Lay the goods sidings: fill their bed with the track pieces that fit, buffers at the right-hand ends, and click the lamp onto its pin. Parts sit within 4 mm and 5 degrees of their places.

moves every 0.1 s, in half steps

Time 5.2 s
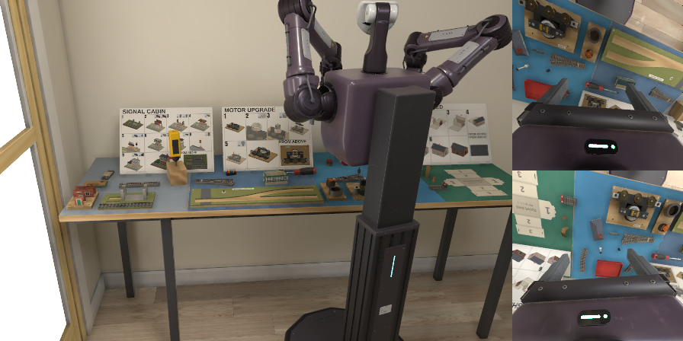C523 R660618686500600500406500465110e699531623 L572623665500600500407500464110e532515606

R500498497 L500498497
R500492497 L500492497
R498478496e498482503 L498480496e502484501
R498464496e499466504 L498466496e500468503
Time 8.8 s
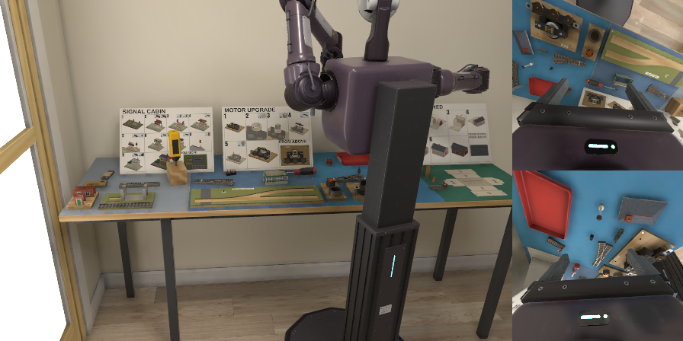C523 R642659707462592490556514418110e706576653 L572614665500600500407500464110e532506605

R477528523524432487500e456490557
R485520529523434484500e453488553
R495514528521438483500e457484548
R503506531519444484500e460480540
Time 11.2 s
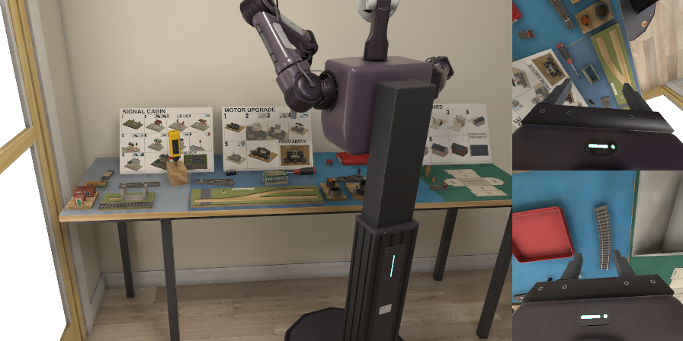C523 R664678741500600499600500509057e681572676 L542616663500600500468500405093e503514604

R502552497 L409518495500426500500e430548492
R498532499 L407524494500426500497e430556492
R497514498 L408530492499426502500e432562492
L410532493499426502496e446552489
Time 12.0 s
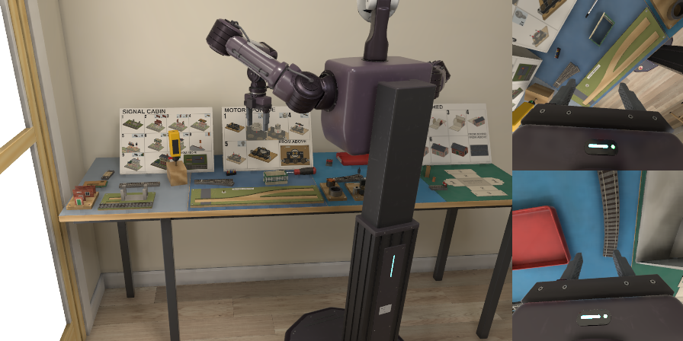C523 R664684741500600500600500509057e678576678 L502630661500600500573500432078e478535595

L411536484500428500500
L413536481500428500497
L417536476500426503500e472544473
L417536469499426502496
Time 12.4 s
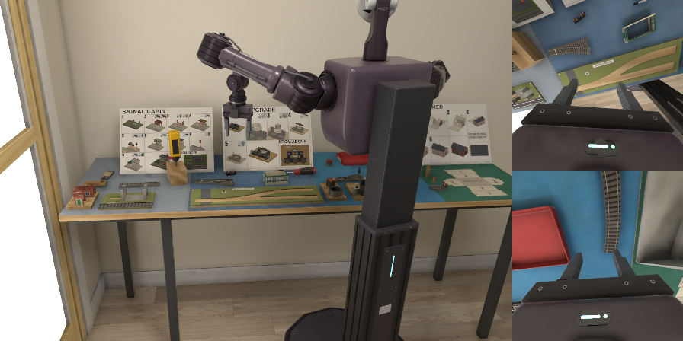C523 R663684741500600500600500509057e678576678 L483638657500600499598500482071e471544588

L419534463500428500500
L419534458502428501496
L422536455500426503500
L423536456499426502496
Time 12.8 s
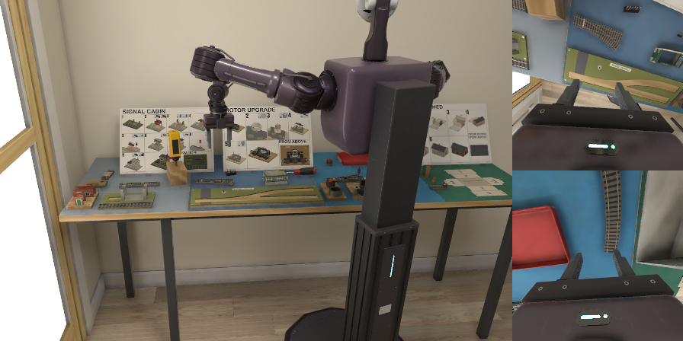C523 R663684741500600500600500509057e678576678 L465646648500600500593500537063e466553579

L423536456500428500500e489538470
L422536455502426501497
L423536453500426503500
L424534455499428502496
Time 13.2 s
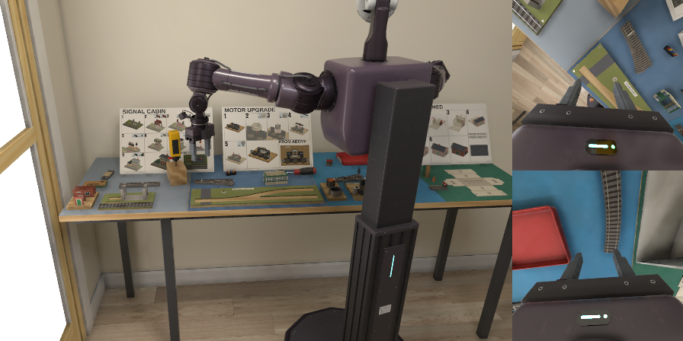C523 R663684741500600500600500509057e678576678 L448655639500600500558500581056e464561571

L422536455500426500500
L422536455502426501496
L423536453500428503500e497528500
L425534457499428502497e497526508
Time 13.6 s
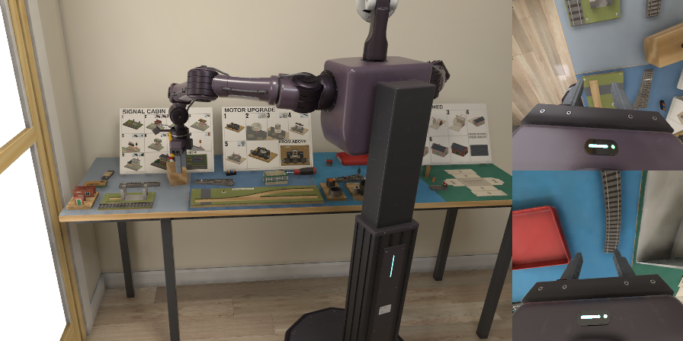C523 R663684741500600500600500509057e678576678 L430663629500600499506501600049e464566568

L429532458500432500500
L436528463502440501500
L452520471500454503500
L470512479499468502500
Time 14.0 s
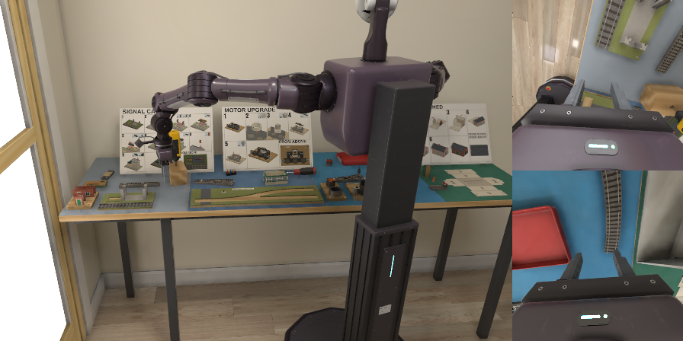C523 R663684741500600500600500509057e678576678 L417669622500600500465500594049e464570571

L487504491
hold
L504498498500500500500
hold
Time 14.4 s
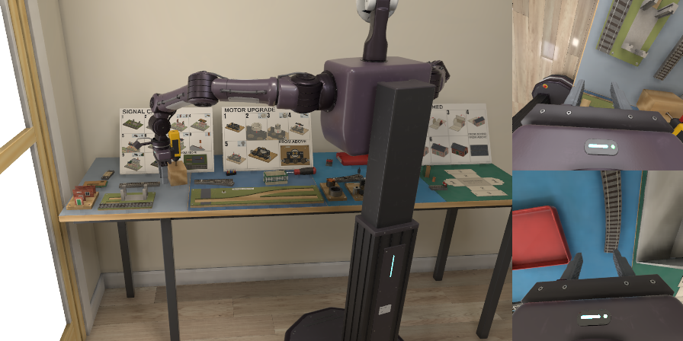C523 R663684741500600500600500509057e678576678 L417669622500600499461501592049e464571572

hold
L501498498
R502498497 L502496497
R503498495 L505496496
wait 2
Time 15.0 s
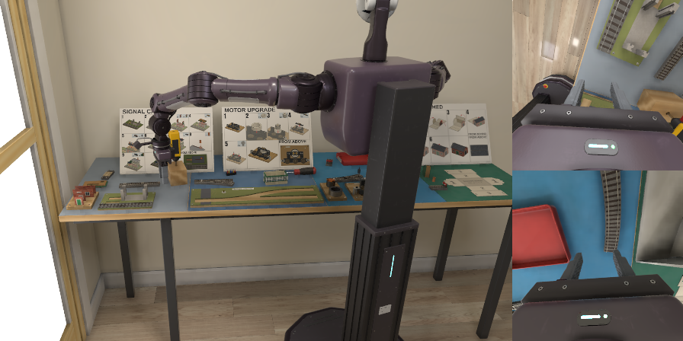C523 R664684740500600500600500509057e679576677 L417669621500600499461501592049e464571571

hold
R501480498
R502456497500500500505
R502434494500502500500
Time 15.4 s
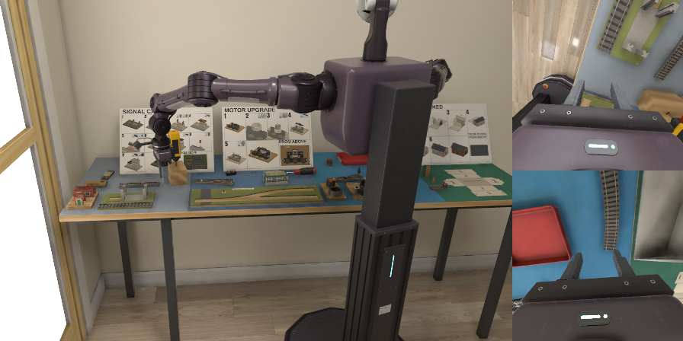C523 R664680741500600500600500509057e681574676 L417669621500600499461501592049e464571571

R503432495500504500516
R500472524500508500500
R498522555500510500500
R501550554
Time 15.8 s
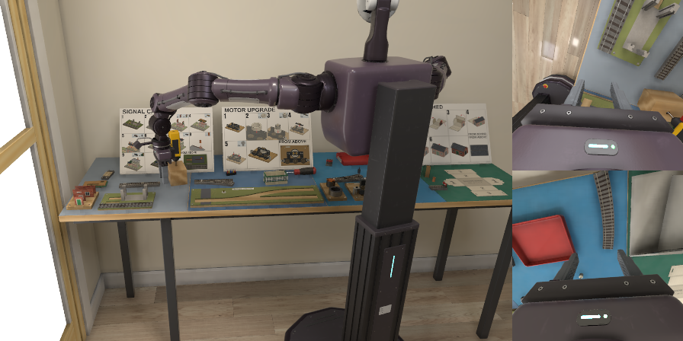C523 R664674746500600500600500504073e676573679 L417669621500600500461500592049e464571571

R506556536
R509546516
R506530502502500501500
R503512495
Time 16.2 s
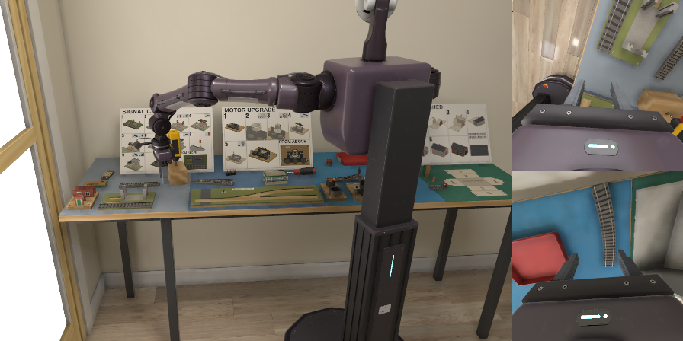C523 R664683752500600500600500504073e666582682 L417669622500600499461501592049e464571571

hold
hold
hold
R502502494500502500500
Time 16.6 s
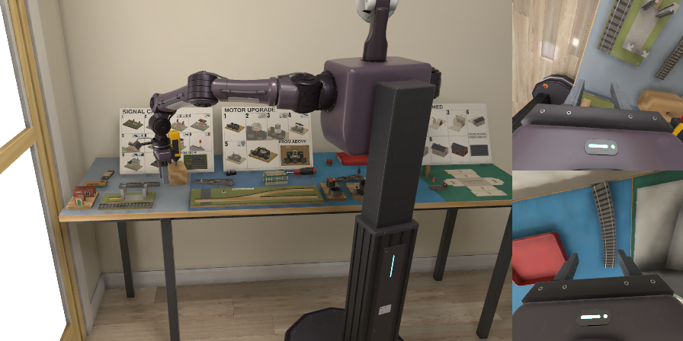C523 R664684751500600500600500504073e666582682 L417669621500600499461501592049e464571571

R502502490
R502500490
hold
hold
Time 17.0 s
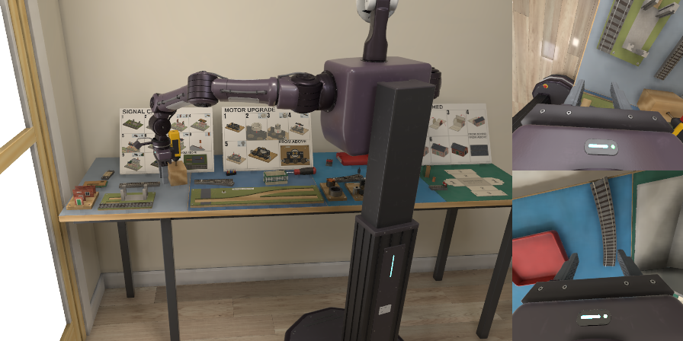C523 R664685750500600500600500503073e667582682 L417669621500600499461501592049e464571571

hold
R505508496
R511516495
R512520494
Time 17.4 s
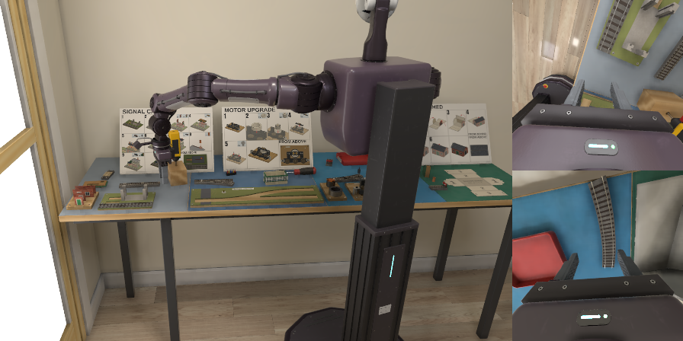C523 R665687750500600500600500503073e666583682 L417669621500600499461501592049e464571571

R511520495
R509522497
R508522496
R503520495
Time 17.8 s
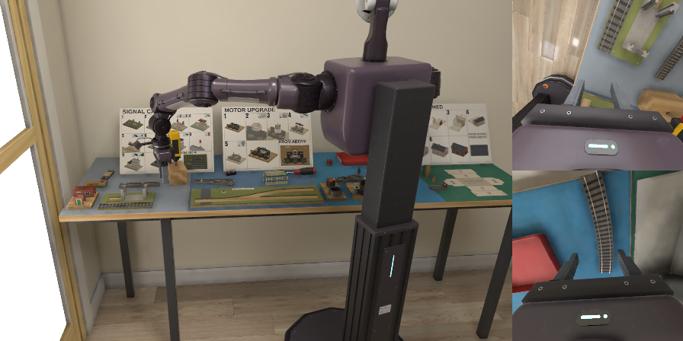C523 R667692750500600500600500503073e664587682 L417669621500600499461501592049e464571571

R502518497
R502510497
hold
R501498496
R501498496500500500460
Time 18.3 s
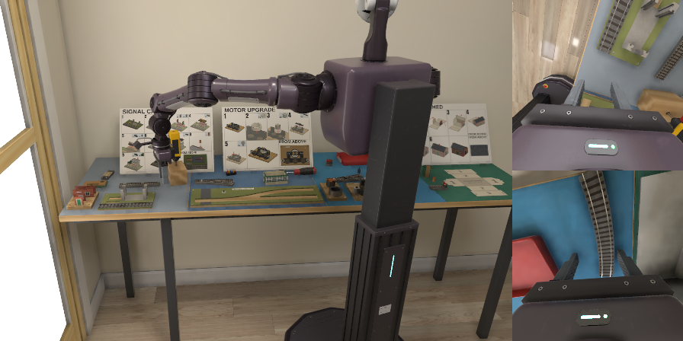C523 R667694750500600500600500503073e662590682 L417669621500600499461501592049e464571571

R501498496500500500460
R502500494500500500460
R503498495500500500460
R502498497500500500460
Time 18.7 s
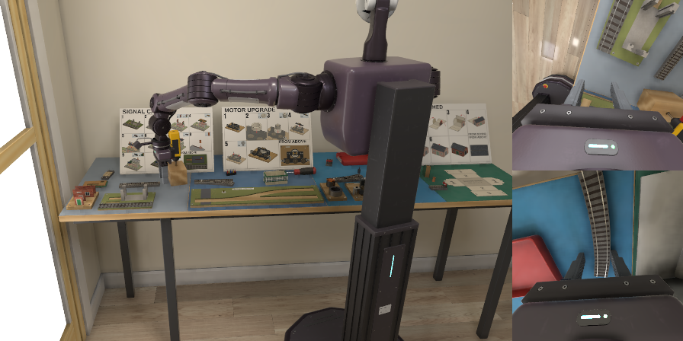C523 R667694750500600500600500503041e662590682 L417669621500600499461501592049e464571571

R501498496500500500460
hold
hold
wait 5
R502498494
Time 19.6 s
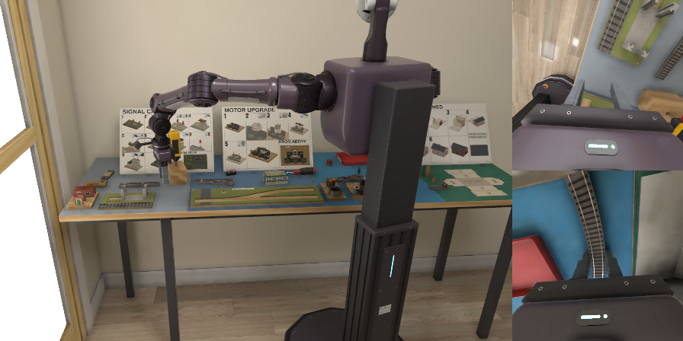C523 R667694750500600500600500503029e662590682 L417669621500600499461501592049e464571571

hold
hold
hold
R500480493
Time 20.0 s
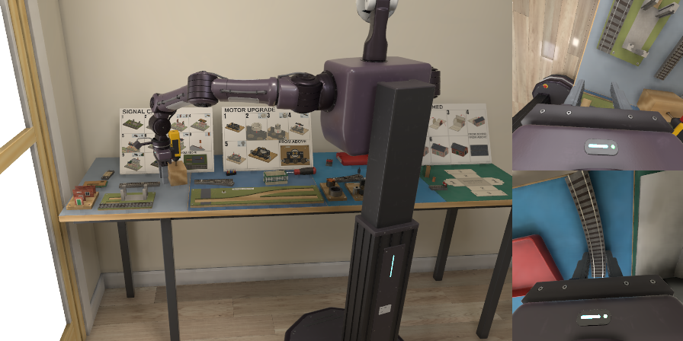C523 R667694750500600499600500503029e662590682 L417669621500600499461501592049e464571571

R498460486
R495442482
R494432477
R491424464
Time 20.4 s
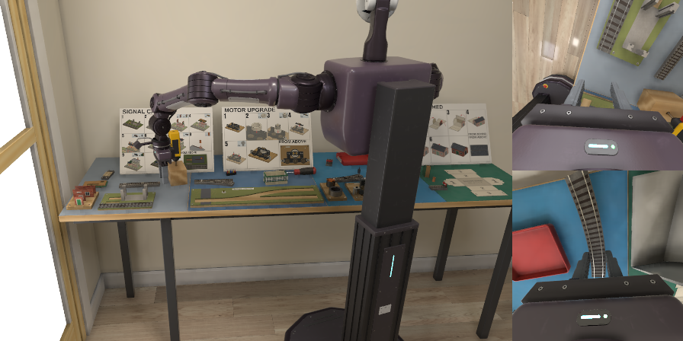C523 R666681746500600500600500503029e673579680 L417669621500600499461501592049e464571571

R488424448
R485440426
R486460408
R485480399
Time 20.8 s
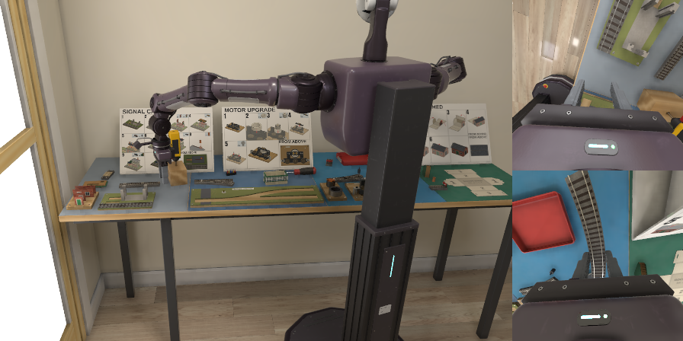C523 R663670729500600500600500503029e691571670 L417669621500600499461501592049e464571571

R484494396e554496450
R482500397e548498453
R476502398e540502457
R470502399
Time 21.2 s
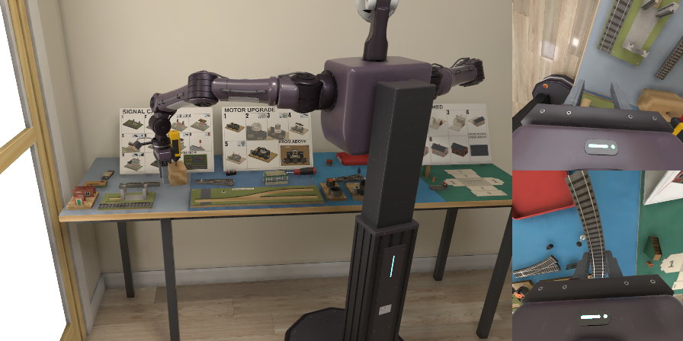C523 R659669710500600500600500503029e702570658 L417669621500600500461501592049e464570571

R464500402
R457498404
R452500408
R451500417
